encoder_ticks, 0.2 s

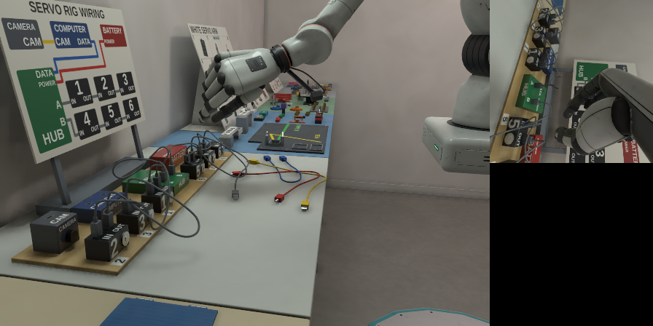R joints -18 20 121 1 -30 -44, 714 199 174, 71 -26 -65, 44 89 13, 3, tips 30 46 177, 30 88 178, 8 53 98, -14 52 85, -30 52 79. Torso joints 584. Base. Camera 407 1161 344, 22 -94 -28, -97 -23 1
1842,2279,3430,2056,1708,1550,3,30,46,177,30,88,178,8,53,98,-14,52,85,-30,52,79,584,0,0,2048

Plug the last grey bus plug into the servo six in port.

1790,2267,3418,2290,1771,1324,3,30,46,177,30,87,178,8,53,98,-14,51,86,-29,52,79,584,0,0,2048
